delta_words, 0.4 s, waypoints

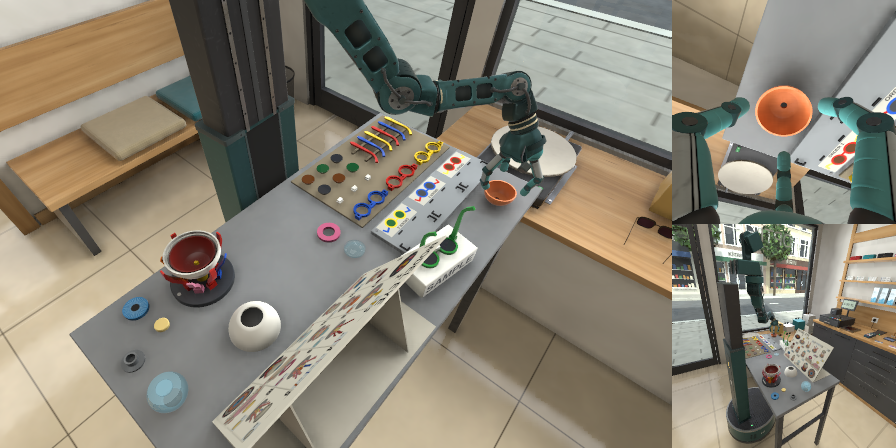R 439 688 751, 0 100 0, -72 0 69, 89, tips 0 -53 152, 45 26 152, -46 26 152. Base. Camera 759, 1 75 66, 100 -1 0

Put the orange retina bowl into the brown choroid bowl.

R down 24 away 1 tipaway 0 open 1t500500500i500500500m500500500 B500500500
